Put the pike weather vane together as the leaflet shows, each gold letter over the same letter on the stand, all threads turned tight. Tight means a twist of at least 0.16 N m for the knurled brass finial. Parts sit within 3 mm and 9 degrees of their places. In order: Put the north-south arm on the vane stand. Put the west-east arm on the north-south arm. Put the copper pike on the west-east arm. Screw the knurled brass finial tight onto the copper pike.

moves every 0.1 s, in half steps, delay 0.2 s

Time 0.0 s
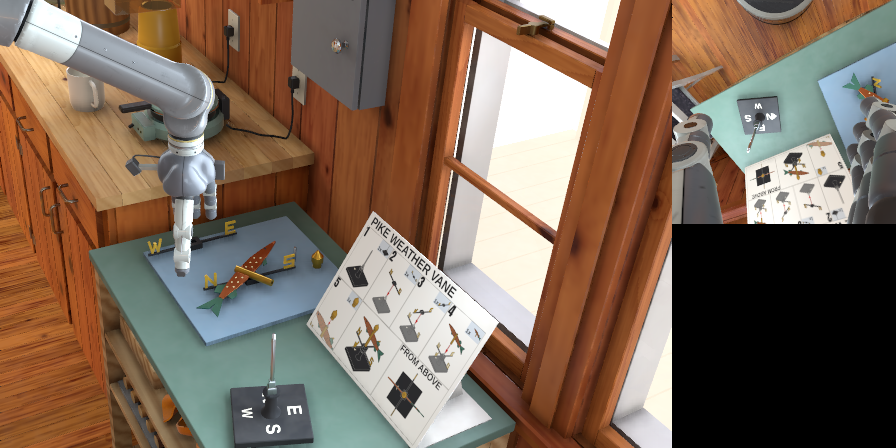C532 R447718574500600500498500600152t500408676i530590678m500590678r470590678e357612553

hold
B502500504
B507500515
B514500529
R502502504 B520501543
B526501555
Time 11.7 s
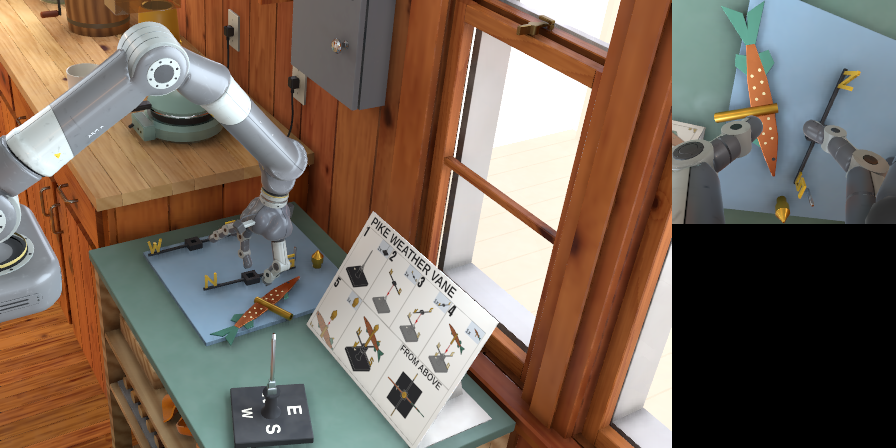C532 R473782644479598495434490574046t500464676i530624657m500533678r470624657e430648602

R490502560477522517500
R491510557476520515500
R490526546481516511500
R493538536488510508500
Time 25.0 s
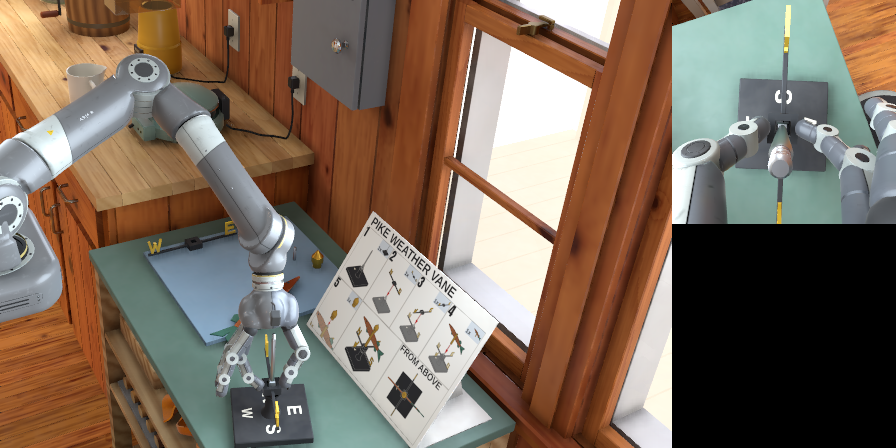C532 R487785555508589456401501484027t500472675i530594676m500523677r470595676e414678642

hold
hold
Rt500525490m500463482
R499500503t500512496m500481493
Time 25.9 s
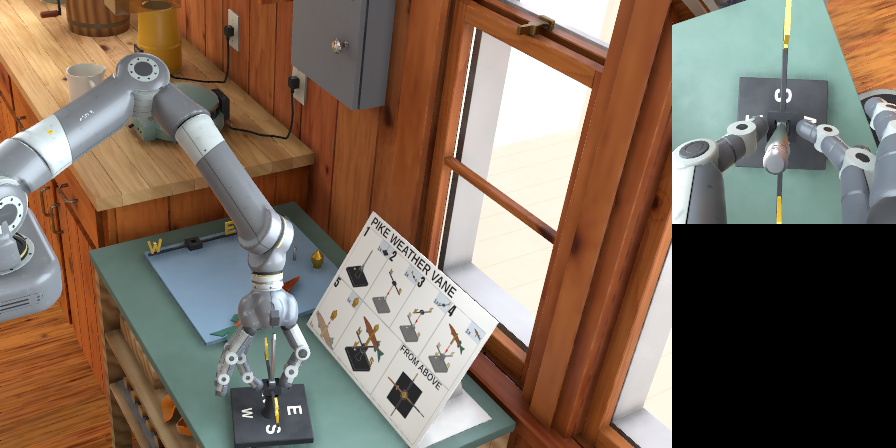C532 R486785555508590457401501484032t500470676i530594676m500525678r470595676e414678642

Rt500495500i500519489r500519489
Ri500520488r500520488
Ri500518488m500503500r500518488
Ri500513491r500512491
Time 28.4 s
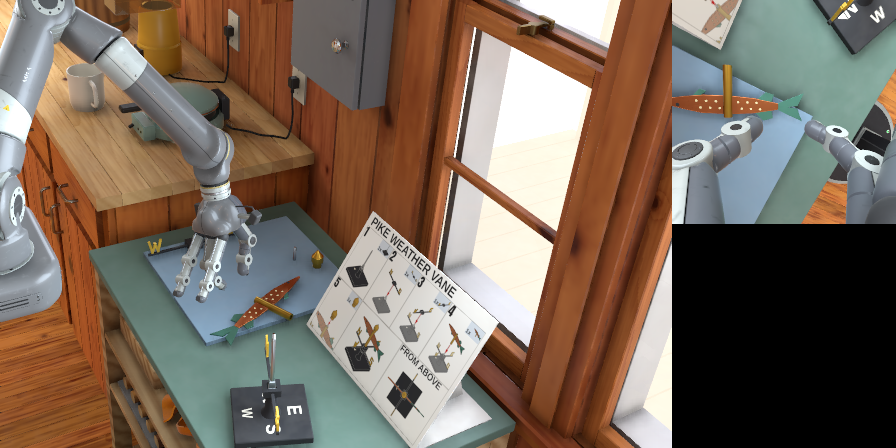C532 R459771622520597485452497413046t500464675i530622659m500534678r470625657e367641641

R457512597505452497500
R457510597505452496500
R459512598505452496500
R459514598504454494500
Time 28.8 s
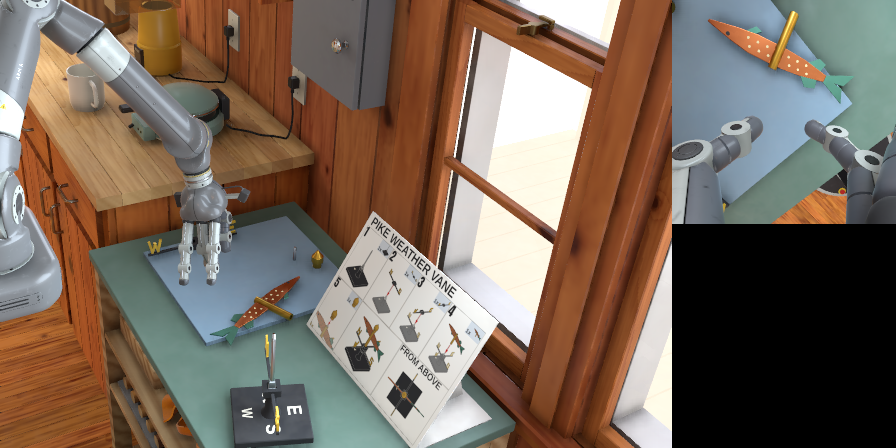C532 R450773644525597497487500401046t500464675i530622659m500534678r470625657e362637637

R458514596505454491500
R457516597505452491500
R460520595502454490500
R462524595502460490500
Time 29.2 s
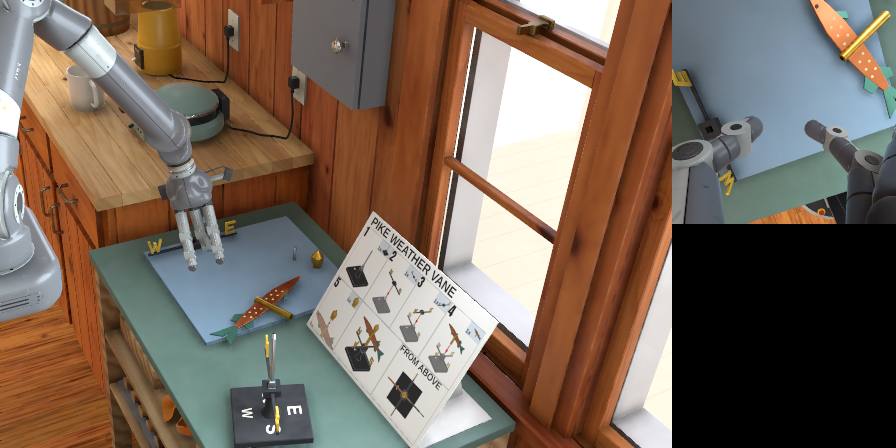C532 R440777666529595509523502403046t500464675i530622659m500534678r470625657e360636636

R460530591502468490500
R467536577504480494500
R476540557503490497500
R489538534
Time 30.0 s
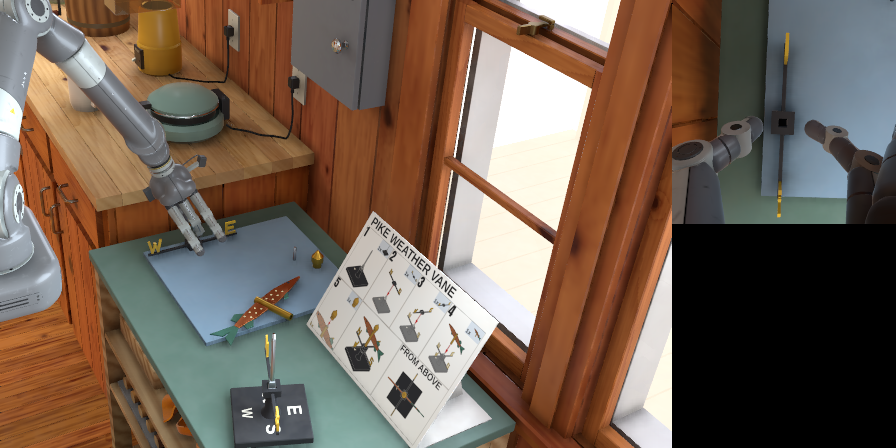C532 R429790693532593519552500414046t500464675i530622659m500534678r470625657e358647646

hold
R502518499
R502536499
R502542499
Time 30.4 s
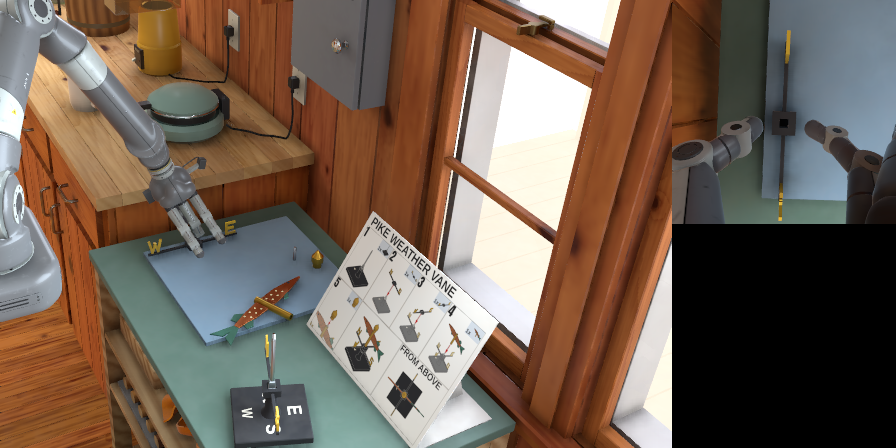C532 R429791693532593520552500414046t500464675i530622659m500534678r470625657e359648646

R501536497
R499528498
R500522500
hold
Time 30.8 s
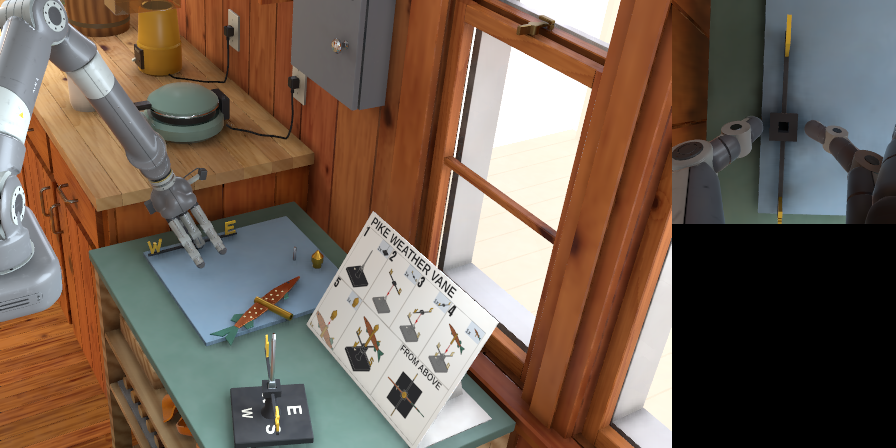C532 R429799693532593519552500414046t500464675i530622659m500534678r470625657e365652649

hold
R498502501t500507501i500502498m500493501
Rt500511501m500489501
Rt500511500m500489500
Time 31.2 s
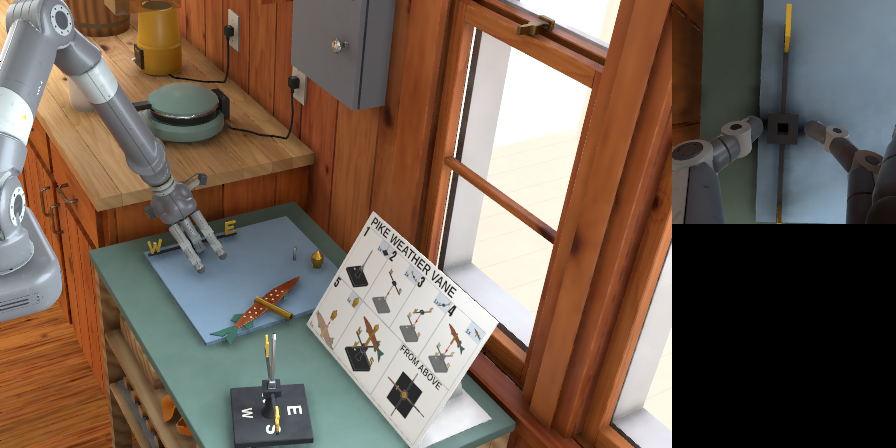C532 R429801693533593519552500414044t500465676i530622659m500533678r470625657e366653649

Rt500501500i500503497m500486500
Rt500498499m500485499
Rt500511497i500502498m500485495r500497503
Rt500522493i500499501m500471487r500493506
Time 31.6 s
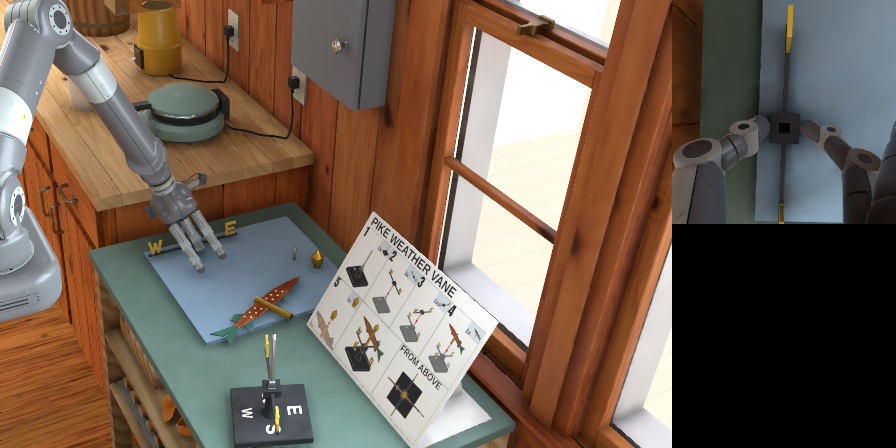C532 R429801692533592519551499414033t500470676i530621660m500527680r470625657e365653649

Rt500529489i500495504m500462480r500493506
Rt500526489i500493506r500492506
Rt500527489i500492506m500460480r500492506
Ri500493505r500492506
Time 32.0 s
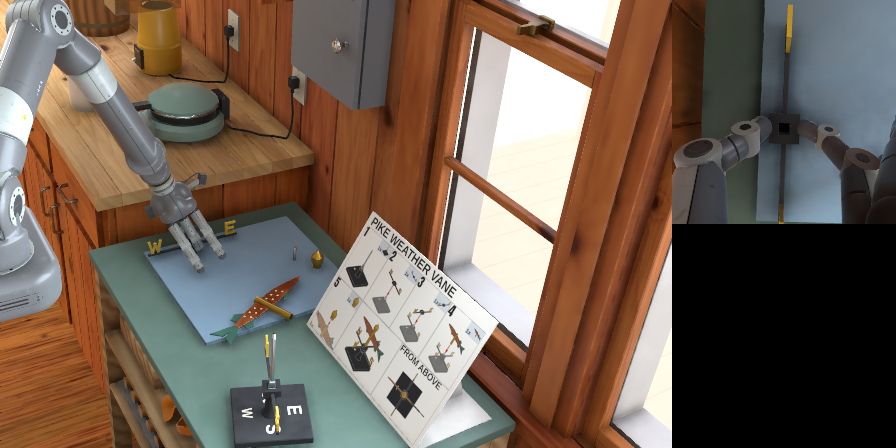C532 R429801693532592520552500414027t500474675i530616664m500525678r470617663e366652649

Ri500496503m500461481r500492505
Rr500492505
R501492497r500493504
R501472497i500500499r500492504
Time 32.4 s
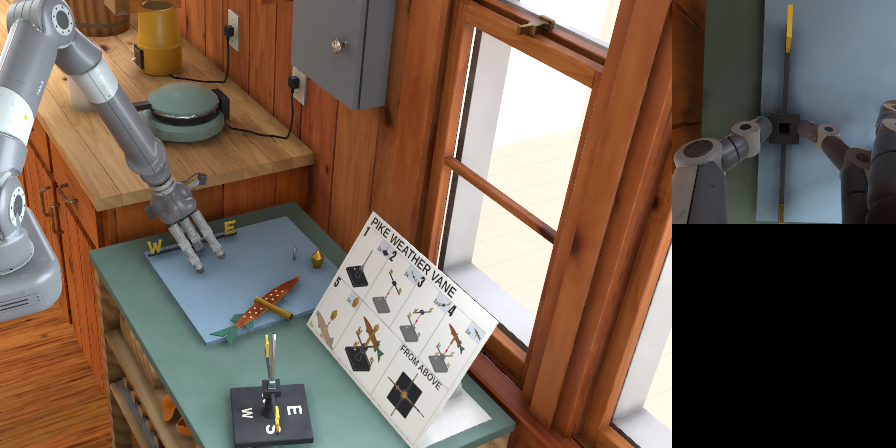C532 R429801693532592520552500414027t500474675i530608670m500525678r470607670e366652649

R504444494
R507418481i500499501m500460480r500494503
R513406470498502501500i500493504r500494503
R517408457498506501500
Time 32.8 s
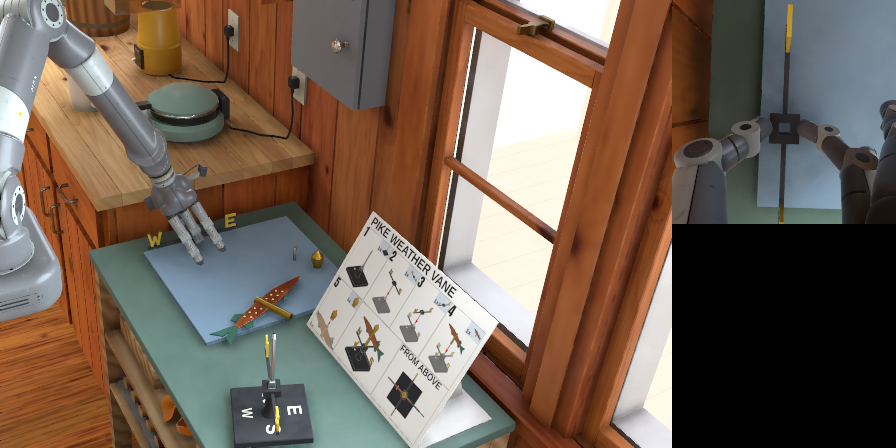C532 R430790691532593520552500414027t500475675i530608670m500525678r470599674e361645644

R522416443500508500500i500497501
R528424432500508500500i500498501
R533436423498508501500i500497501
R535444418498508501500
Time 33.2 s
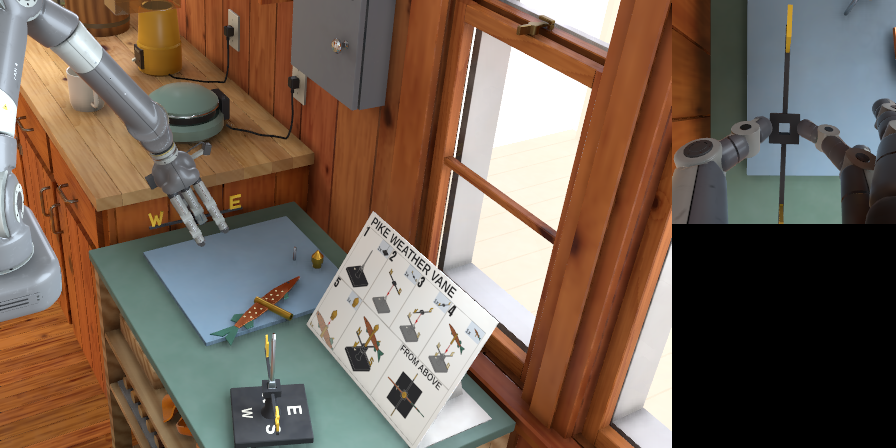C532 R434771679533593518548501412027t500475675i530601673m500525678r470595676e356633633

R535452413498508501500i500496502
R537460408498508501500i500496502
R539466407498508501500
R539470407500508500500
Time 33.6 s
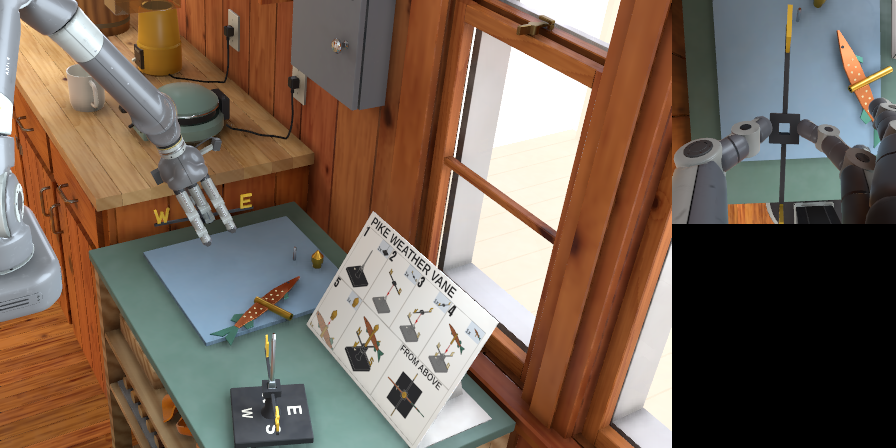C532 R442760661533593516543501409027t500475675i530597676m500525678r470595676e359623620

R538474405500510500500
R539478403497510499500
R538480405497508499500
R538480405498508501500
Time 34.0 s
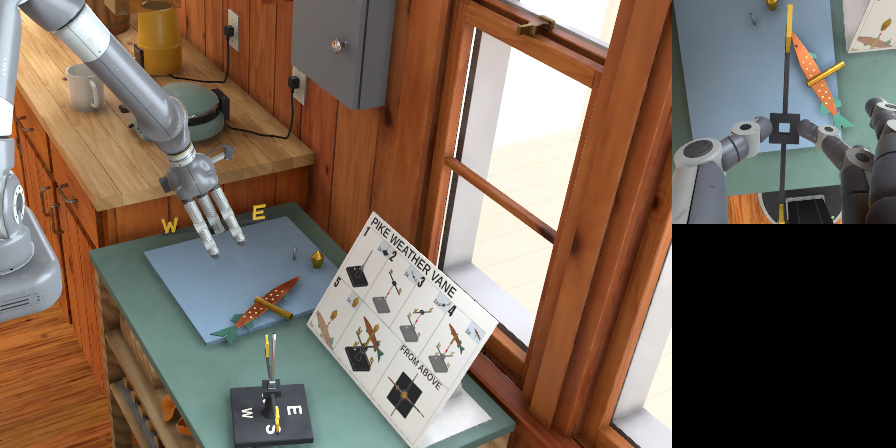C532 R451755640534593514537501407027t500475675i530595677m500525678r470595676e365617609

R539480403500508500500
R539482403500508500500
R540482405497508499500
R538482405497508499500
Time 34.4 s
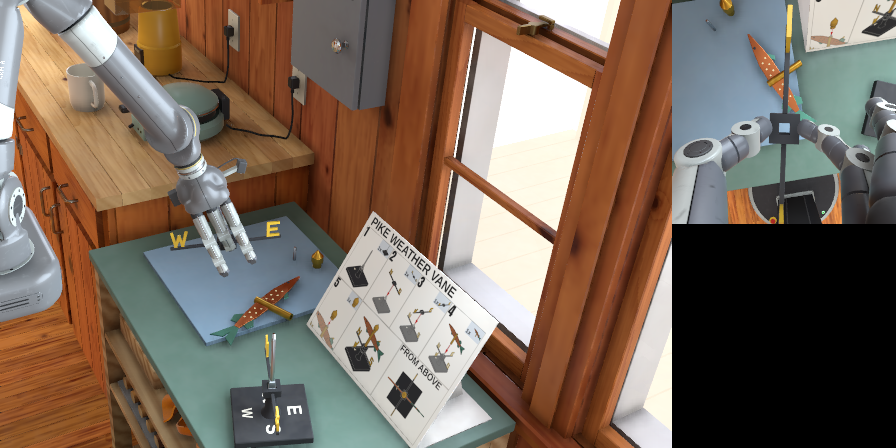C532 R460750618535593512531501405027t500475675i530595677m500525678r470595676e371613597

R538482405500508500500
R539482403500510500500
R540484405500510500500
R539484407497508499500
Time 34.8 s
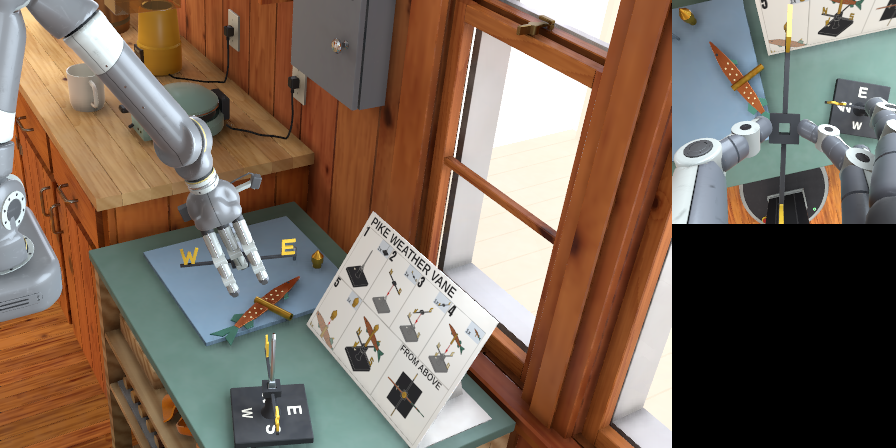C532 R467747600535593510526501404027t500475675i530595677m500525678r470595676e374611590

R538484405497508499500
R539486403500508500500
R539490403500508500500
R538496405499506498500
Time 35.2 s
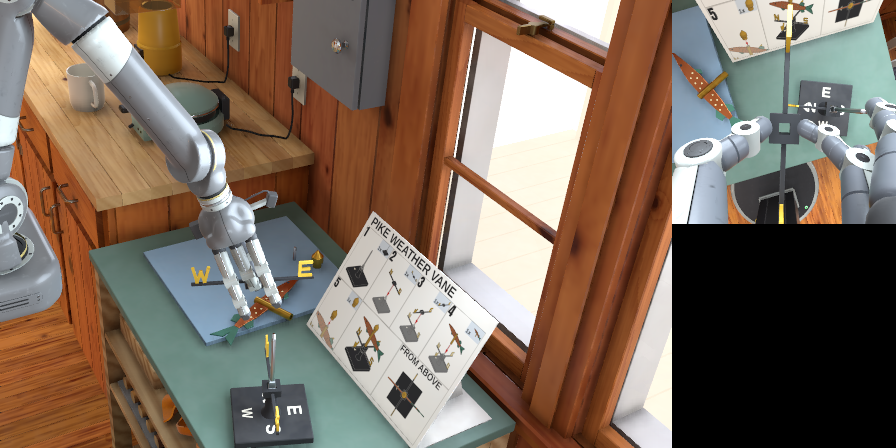C532 R477743576536593508519501402027t500475675i530595677m500525678r470595676e381611585

R533502414499504498500
R528512428
R520520449
R511524471
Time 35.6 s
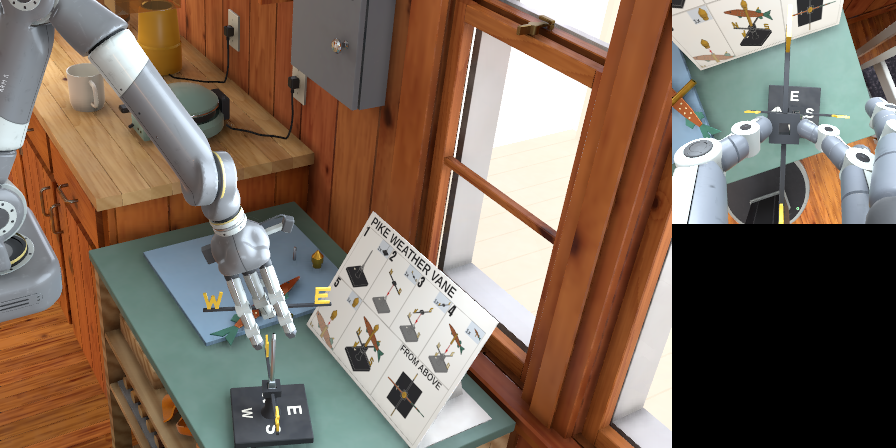C532 R485744557536593507517501401027t500475675i530595677m500525678r470595676e392614583

R503518488
hold
hold
hold
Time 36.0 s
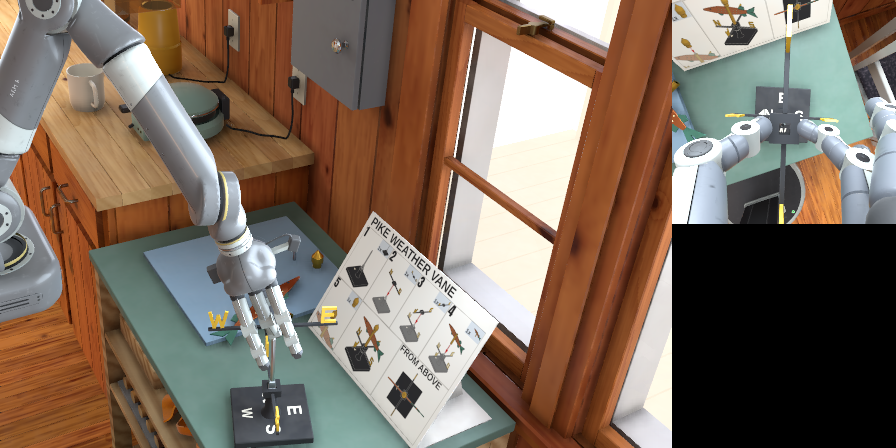C532 R487748553537593506517500401027t500475675i530595677m500525678r470595676e397616582

R499518503500502500500
R500538504
R501558502t500527488m500461481
R500570500
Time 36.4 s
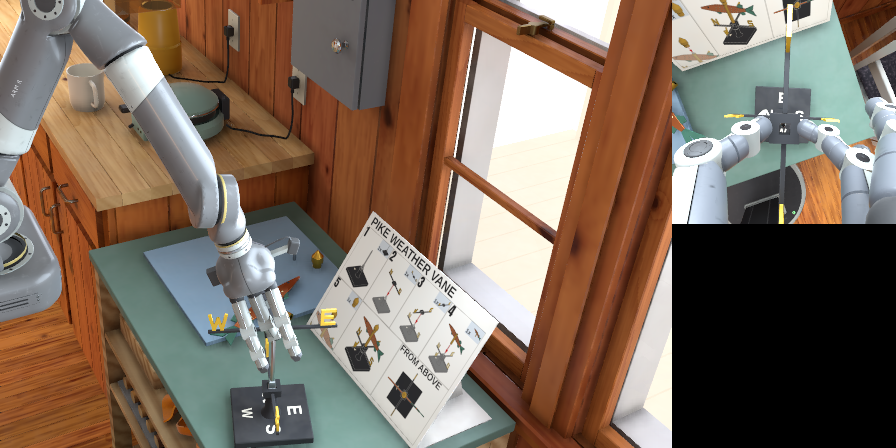C532 R487752554537593506516500401027t500475675i530595677m500525678r470595676e400618583

R497576499
R498576501501500497500e555532486
R498566501e550532488
R499556498e541528490
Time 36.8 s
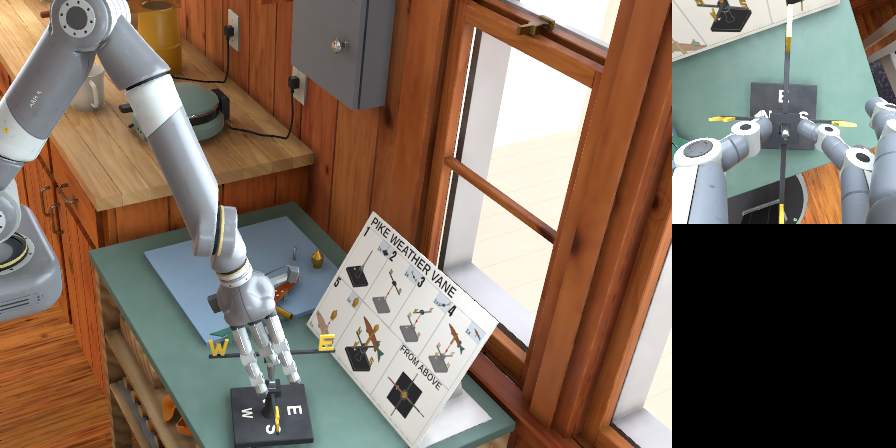C532 R487769554537593506516501401027t500475675i530595677m500525678r470595676e412624580

R499538498
R498526501
R499520503
R500518500
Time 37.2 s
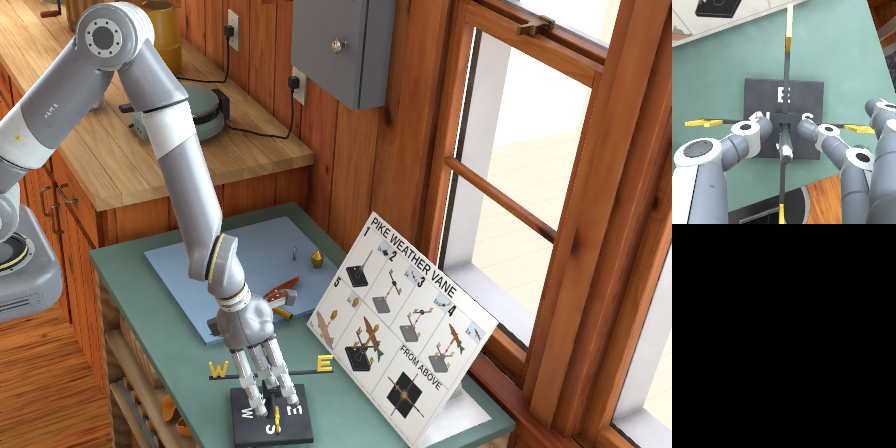C532 R486779553537592506516500401027t500475675i530595677m500525678r470595676e420630579

R499518498
R500514500
R500508500
hold
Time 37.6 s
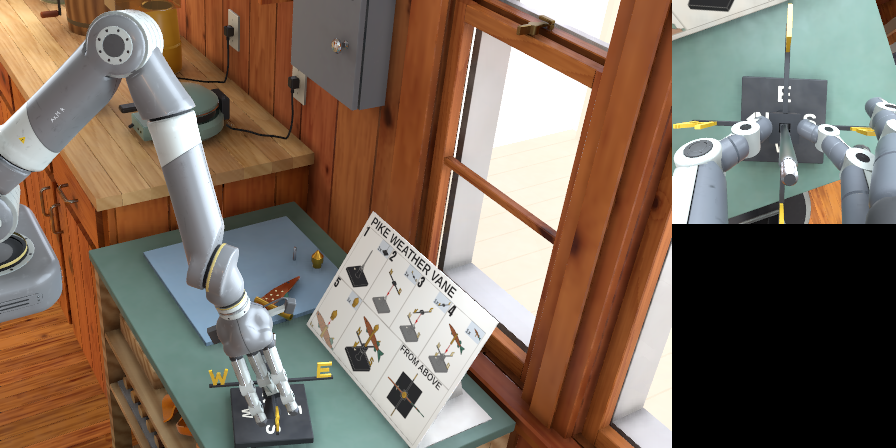C532 R487783553538592506516501401027t500475675i530595677m500525678r470595676e423633580

hold
Rt500514495m500479493
Rt500501500m500499500
Rt500499500m500501500
Rt500497500m500502500
R500502500t500497500m500503500
Rt500492500i500509496m500507500r500509496
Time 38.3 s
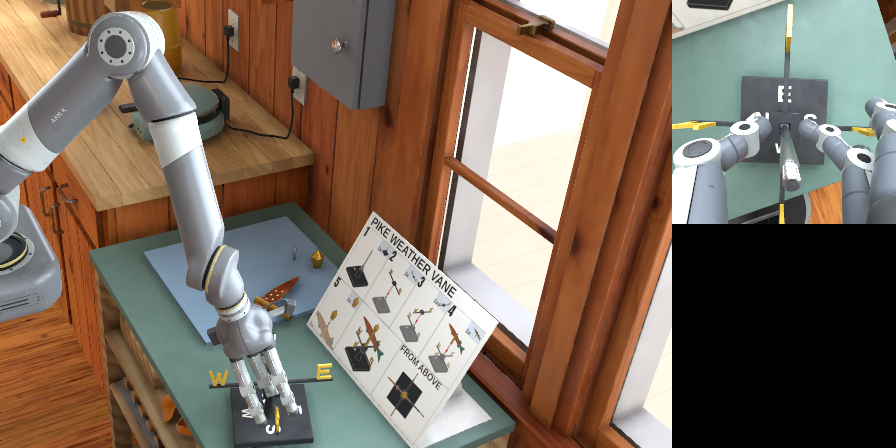C532 R487783554538592506516500401031t500473676i530595677m500527679r470595676e423633580

Rt500492500i500517491m500506499r500517491
Rt500495500i500517490r500521487
Ri500513491r500518487
Ri500511492
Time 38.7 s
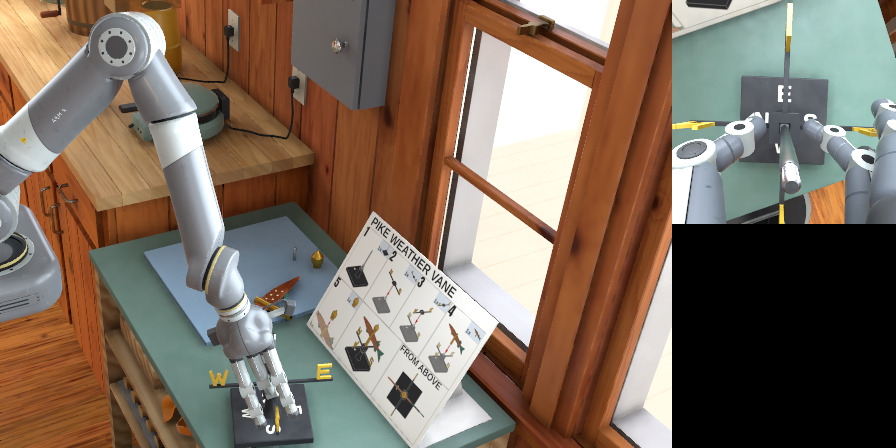C532 R486783553538592506516500401044t500465676i530607671m500533678r470607670e423633580

Ri500511491r500508493
Ri500508493
hold
Ri500505496r500502499
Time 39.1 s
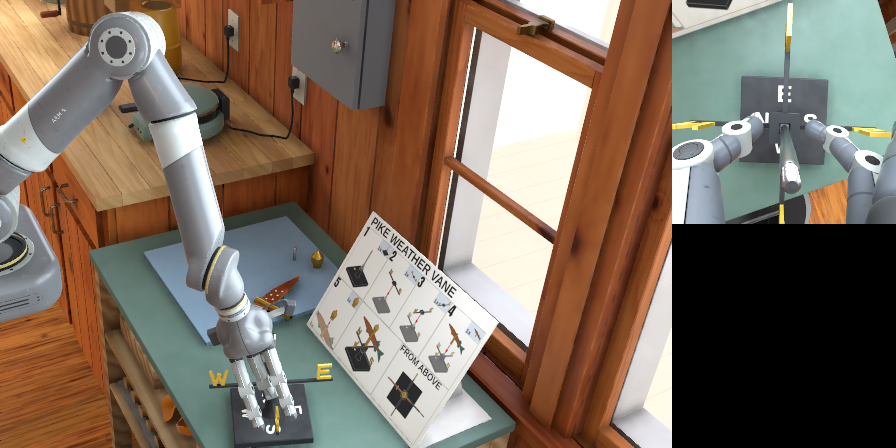C532 R487783554538592506516500401046t500465676i530621660m500534678r470622659e423633580

Rm500499500
R497488499i500503497
R493466499
R489448501
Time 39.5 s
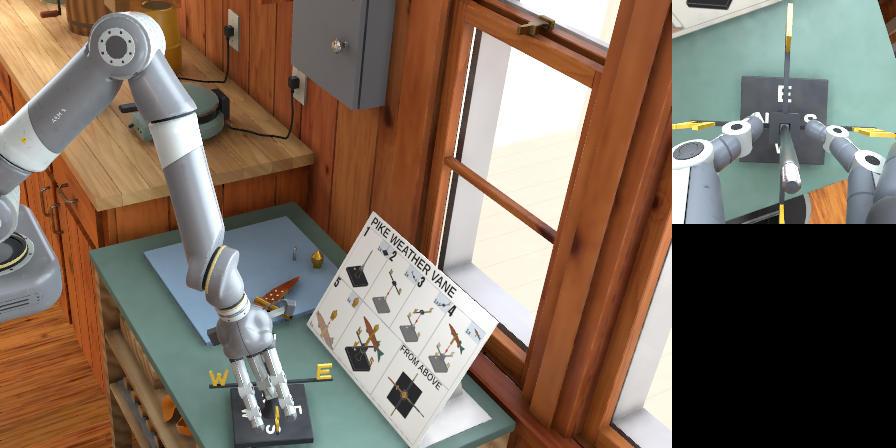C532 R487783554538592506516500401046t500465676i530624658m500534678r470625657e423633580

R486436502
R487440501
R491454500
R496474500
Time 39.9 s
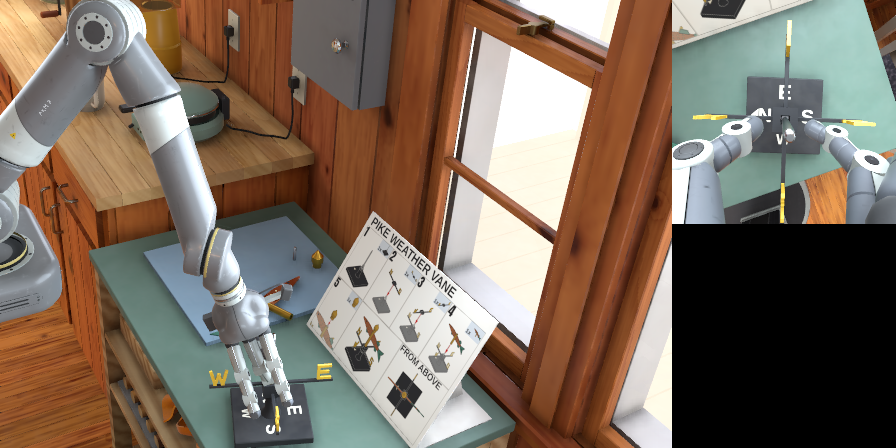C532 R484771554538592506516500401045t500465676i530625657m500533678r470625657e411623578

hold
hold
hold
hold
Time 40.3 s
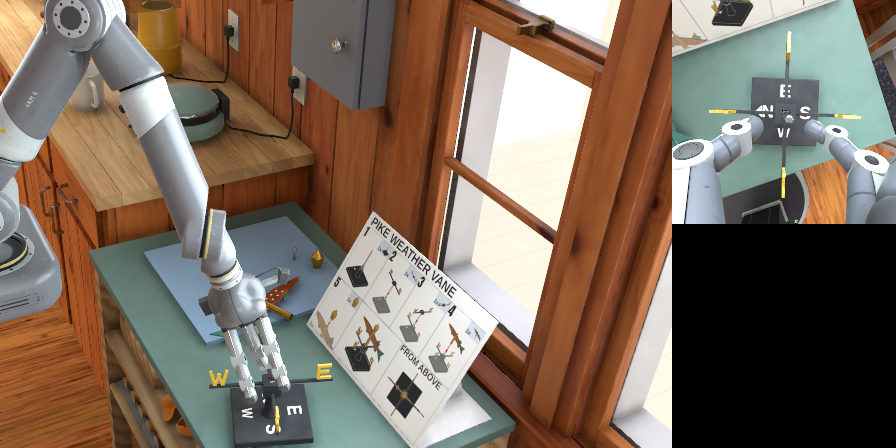C532 R483766554538592506516500401045t500465676i530625657m500533678r470625657e408621578

Rt500497501m500503501
Rt500484505m500517504
Rt500463505m500534504
Rt500450500m500548500
Rt500458496m500537497
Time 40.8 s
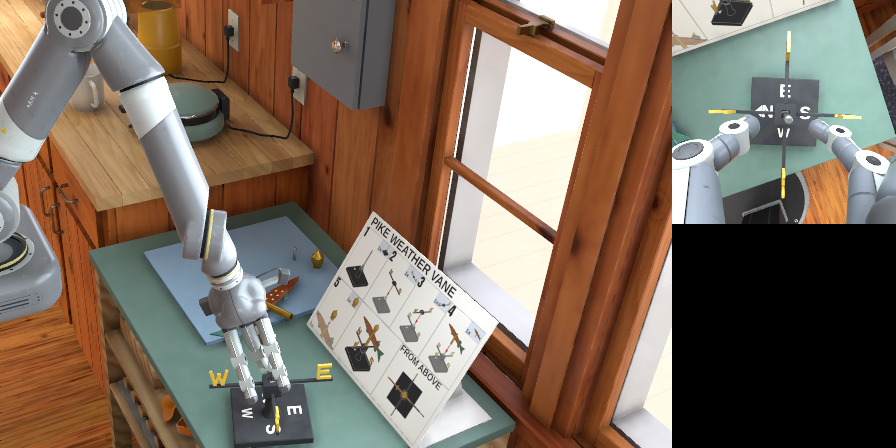C532 R483766554538592506516500401078t500449680i530625657m500551682r470625657e408621579

Rm500523495
Rt500489496
hold
hold
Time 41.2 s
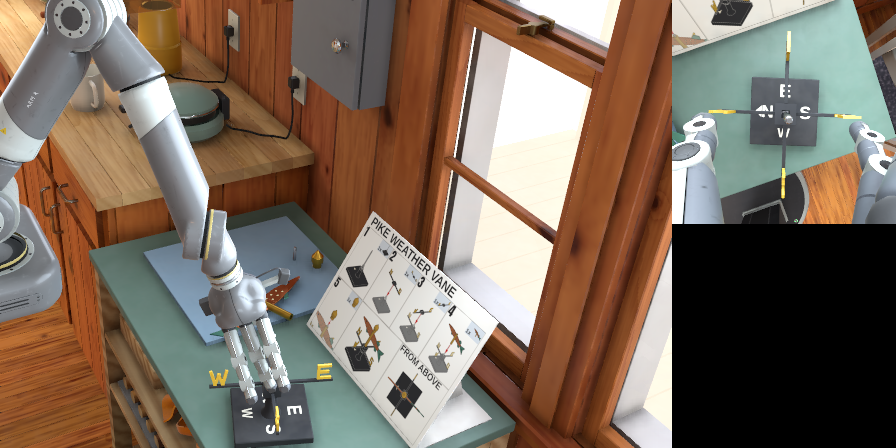C532 R483766554538592506516500401152t500409677i530625657m500589679r470625657e408621579

R496476502t500507499m500492500
R495450503t500511499m500488500
R490426511t500510499m500489500
R489412525498498501500t500509499m500489499
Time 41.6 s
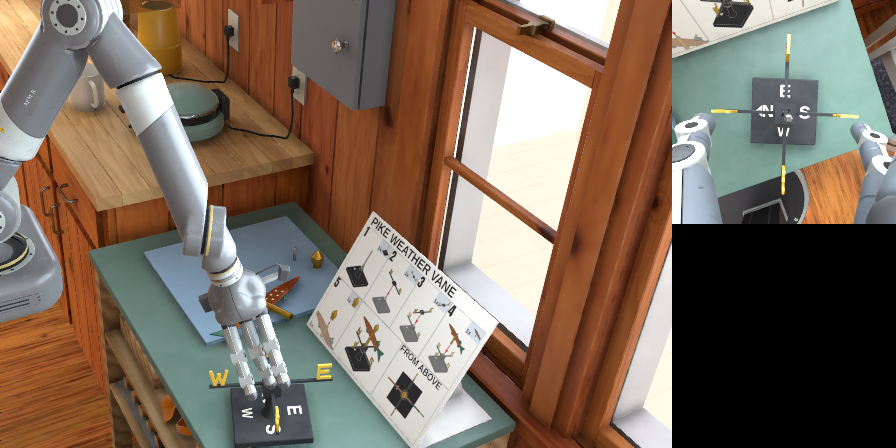C532 R483762554538592506516500401148t500413677i530625657m500584679r470625657e406620579

R488422545495488503500t500508500m500489500
R487442563490474502500t500507500m500489500
R492470563484462503500t500507500m500488500
R496492554480452505500t500507500m500488500
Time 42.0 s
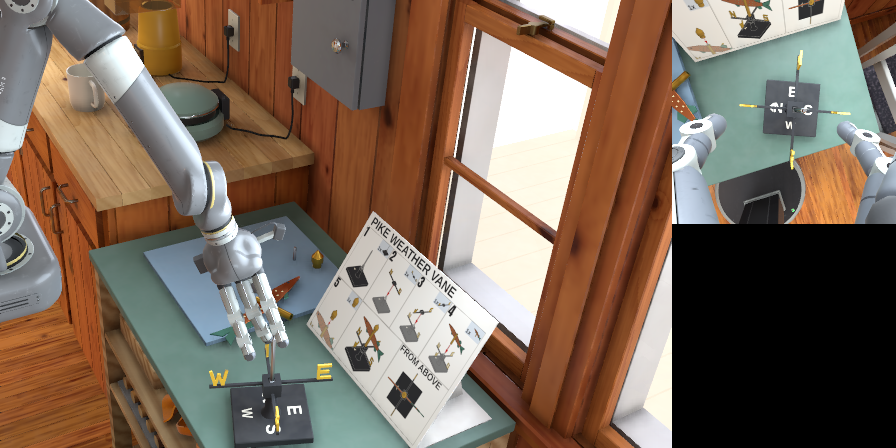C532 R479744563537593506525497403119t500425676i530625657m500568678r470625657e386612580

R498506547480446505500t500508500m500488500
R498510543482446504500t500508500m500488500
R497512537482446504500t500509499m500488497
R497516537482446504500t500509500m500488492
